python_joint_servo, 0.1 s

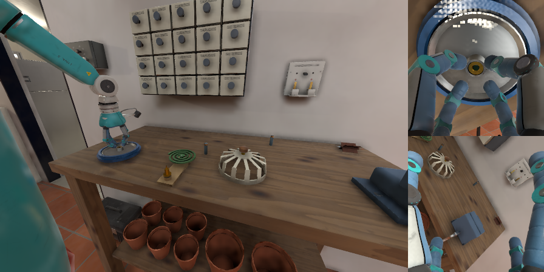R joints 10 44 26 137 106 -71 71, 344 -244 331, 43 88 -19, 90 -43 2, 126, tips 0 -73 123, 72 0 123, 0 72 123, -72 0 123. L joints 11 112 -52 97 -71 46 -68, 269 658 50, 4 5 -100, 49 -87 -3, 30, tips 0 21 122, 22 0 122, 0 -22 122, -22 0 122. Torso joints 509. Base. Head 44 20. Camera 143 65 263, 68 65 -35, 69 -72 0
right.servo_j([0.169, 0.769, 0.461, 2.398, 1.845, -1.231, 1.248])
right.gripper.move(0.126)
right.move_thumb(0.000, -0.073, 0.123)
right.move_index(0.072, 0.000, 0.123)
right.move_middle(0.000, 0.072, 0.123)
right.move_ring(-0.072, 0.000, 0.123)
left.servo_j([0.194, 1.952, -0.912, 1.699, -1.239, 0.809, -1.193])
left.gripper.move(0.030)
left.move_thumb(0.000, 0.021, 0.122)
left.move_index(0.022, 0.000, 0.122)
left.move_middle(0.000, -0.022, 0.122)
left.move_ring(-0.022, 0.000, 0.122)
torso.move(0.509)
base.move(0.000, 0.000, 0.000)
head.move(0.765, 0.352)

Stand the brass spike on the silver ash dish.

left.servo_j([0.159, 2.071, -0.904, 1.908, -1.469, 0.660, -0.901])
left.gripper.move(0.020)
left.move_thumb(0.000, 0.019, 0.121)
left.move_index(0.018, 0.000, 0.121)
left.move_middle(0.000, -0.017, 0.121)
left.move_ring(-0.017, 0.000, 0.121)
